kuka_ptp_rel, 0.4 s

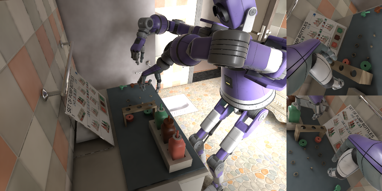R joints 135 99 -94 120 102 -68 -12, 394 -360 1066, 0 -1 -100, 84 54 0, 10, tips 15 29 124, 15 65 125, 6 43 74, -10 40 65. L joints 140 9 -108 113 66 -61 65, 444 -109 1026, 16 17 -97, -70 71 1, 55, tips 16 -12 124, 23 -82 126, 6 -82 125, -10 -41 66. Torso joints 434. Base. Camera 744 548 1497, -30 -76 -57, -92 40 -5

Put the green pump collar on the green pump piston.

R: PTP_REL {A1 -2.27, A2 -0.13, A3 1.72, A4 0.30, A5 -0.08, A6 0.55, A7 0.29}
R: GRIP(10.0)
L: PTP_REL {A1 -21.41, A2 -16.87, A3 2.51, A4 -18.64, A5 -11.39, A6 -24.33, A7 15.05}
L: GRIP(55.4)
SET_torso({t1 1.3})
